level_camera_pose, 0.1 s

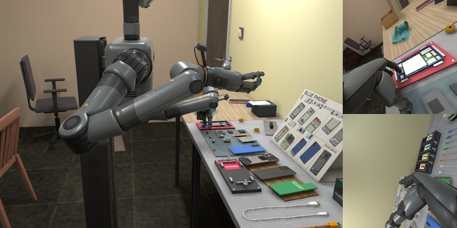R 237 178 1031, 59 -18 79, 77 42 -48, 96, tips 17 -13 122, 29 106 123, 6 107 125, -18 107 121. L 190 574 1587, 6 99 -10, 29 -11 -95, 55, tips 17 2 124, 28 -95 125, 6 -43 75, -13 -40 66. Base. Camera 610, 0 31 95, 100 -1 0
R559545508559482579577542452096t500500500i500500500m500500500r500500500 L547643647506599490529489405055t500500500i500500500m500500500r500500500 B500500500

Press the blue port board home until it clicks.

R560544509559483579577542452096 L547643647505599484529484406055
